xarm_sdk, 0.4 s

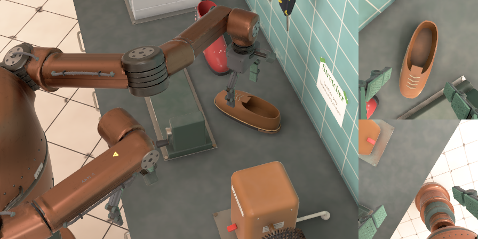R 505 78 254, 0 0 -100, 0 -100 0, 138. L 525 631 116, 0 0 -100, -12 -99 0, 116. Camera 1056 -513 1478, -36 53 -76, 86 50 -6
right.set_servo_cartesian([504.9, 78.2, 253.6, -179.8, 0.1, 0.0])
right.set_gripper_position(850)
left.set_servo_cartesian([525.2, 631.3, 115.7, -180.0, -0.1, -6.9])
left.set_gripper_position(712)

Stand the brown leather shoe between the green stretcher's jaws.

right.set_servo_cartesian([504.7, 78.0, 253.7, -179.8, 0.1, 0.0])
left.set_servo_cartesian([532.6, 632.1, 80.0, -180.0, -0.1, -6.9])
left.set_gripper_position(694)
